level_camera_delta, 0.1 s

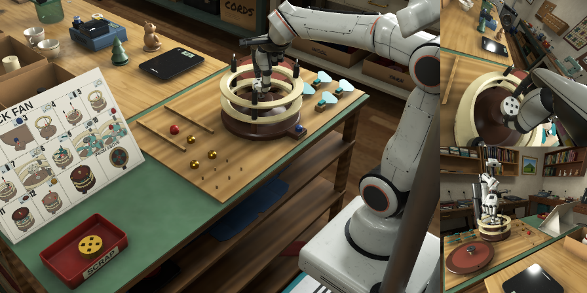R 106 735 1247, -1 100 4, -21 -4 98, 32, tips 22 29 177, 21 101 178, 9 64 89, -14 61 79, -31 59 73. Base. Camera 883, -2 62 78, 100 3 0

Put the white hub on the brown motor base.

R501506500500500500485t501510498i501491498m500500500r500500500l501500500 B500500500
